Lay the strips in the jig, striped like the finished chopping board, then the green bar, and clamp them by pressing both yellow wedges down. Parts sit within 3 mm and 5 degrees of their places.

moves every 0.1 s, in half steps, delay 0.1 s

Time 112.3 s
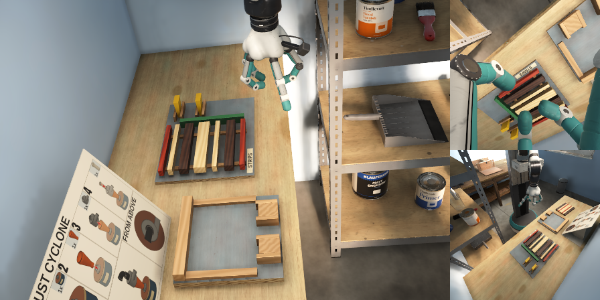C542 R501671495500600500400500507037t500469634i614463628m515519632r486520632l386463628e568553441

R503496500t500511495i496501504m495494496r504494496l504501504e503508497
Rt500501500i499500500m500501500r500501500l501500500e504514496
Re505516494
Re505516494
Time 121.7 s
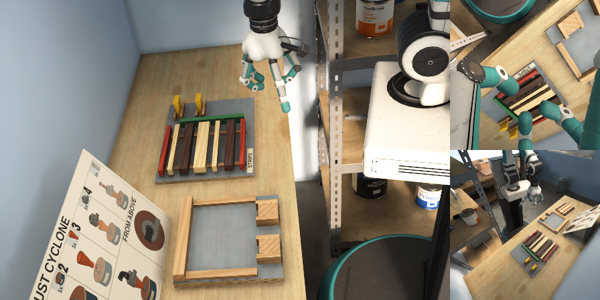C542 R501671493500600500400500507034t500475633i613464629m515520632r486520632l387464629e588559477

R507498493 B503496500
R505498494 B503497500
R504498496 B503498500
R503500497 B502498500
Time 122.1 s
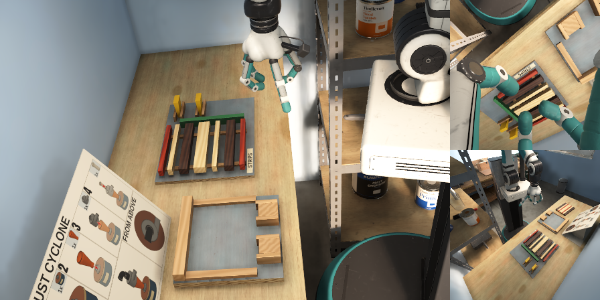C542 R501671493500600500400500507034t500475633i613464629m515520632r486520632l387464629e588559478

R503500497
B501499500
R503498500
hold
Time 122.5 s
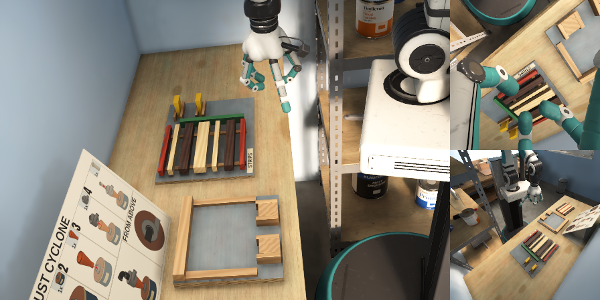C542 R501671493500600500400500507034t500475633i613464629m515520632r486520632l387464629e588559479

hold
E501501
E515510
E542528
E571548
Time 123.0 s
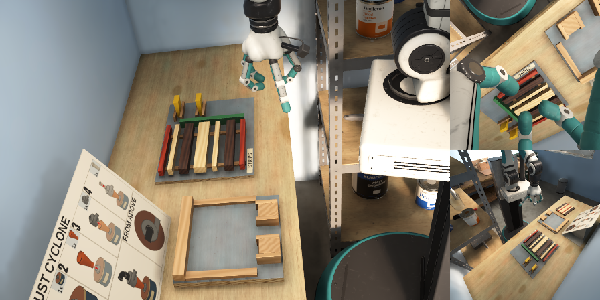C542 R501671493500600500400500507034t500475633i613464629m515520632r486520632l387464629e588559479

E588560
E584558
E559540
hold
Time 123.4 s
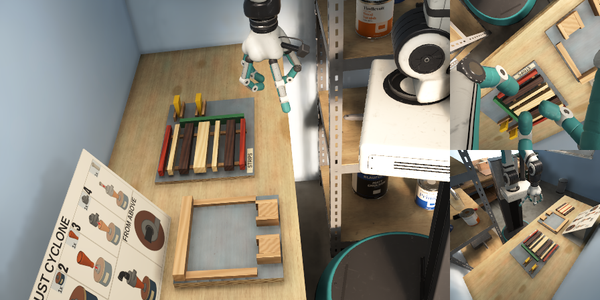C542 R501671493500600500400500507034t500475633i613464629m515520632r486520632l387464629e588559479

hold
hold
hold
hold
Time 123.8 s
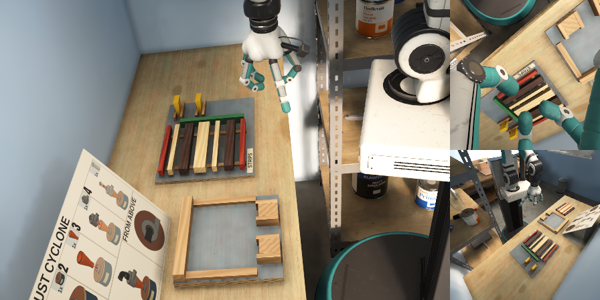C542 R501671493500600500400500507034t500475633i613464629m515520632r486520632l387464629e588559479

hold
R477500519
R453502539
R432512553500498500500
R422520559500496500500
